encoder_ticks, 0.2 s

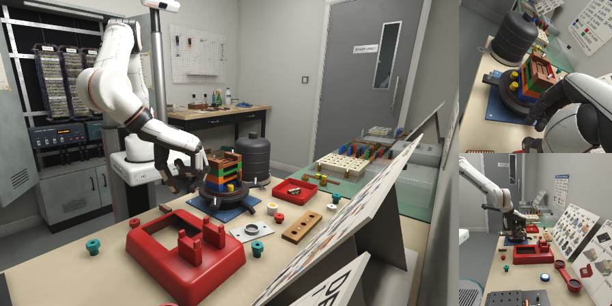R joints 25 24 94 18 87 -141, 598 -87 98, 4 7 -100, 30 95 7, 19, tips 21 46 176, 34 87 178, 9 87 178, -14 57 94, -30 56 84. Torso joints 465. Base. Camera 1122 -361 361, -74 61 -29, 63 77 1
2332,2325,3120,2253,3033,449,19,21,46,176,34,87,178,9,87,178,-14,57,94,-30,56,84,465,0,0,2048

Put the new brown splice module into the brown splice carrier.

2348,2366,3097,2129,3160,272,20,21,46,176,34,87,178,9,87,177,-14,58,93,-30,56,83,465,0,0,2048
